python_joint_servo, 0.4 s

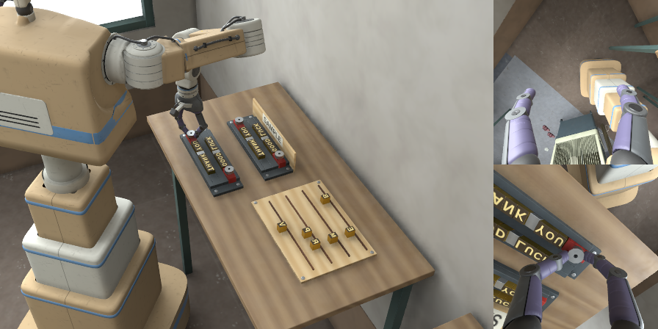R joints 84 41 -111 120 -70 -17 92, 288 -268 39, -1 0 -100, 26 97 -1, 19, tips 0 -18 145, 0 17 147. L joints 135 41 -122 117 -74 29 -109, 347 299 275, 0 0 -100, 0 -100 0, 126, tips 0 75 146, 0 -74 147. Torso joints 547. Base. Camera -1051 -837 1239, 70 21 -68, 28 -96 0
right.servo_j([1.471, 0.716, -1.938, 2.097, -1.229, -0.289, 1.608])
right.gripper.move(0.019)
right.move_thumb(0.000, -0.018, 0.145)
right.move_index(0.000, 0.017, 0.147)
left.servo_j([2.364, 0.709, -2.137, 2.045, -1.295, 0.498, -1.902])
left.gripper.move(0.126)
left.move_thumb(0.000, 0.075, 0.146)
left.move_index(0.000, -0.074, 0.147)
torso.move(0.547)
base.move(0.000, 0.000, 0.000)

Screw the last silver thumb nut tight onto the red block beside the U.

right.servo_j([1.459, 0.731, -1.917, 2.098, -1.238, -0.295, 1.795])
right.gripper.move(0.004)
right.move_thumb(0.000, 0.007, 0.133)
right.move_index(0.000, -0.022, 0.123)
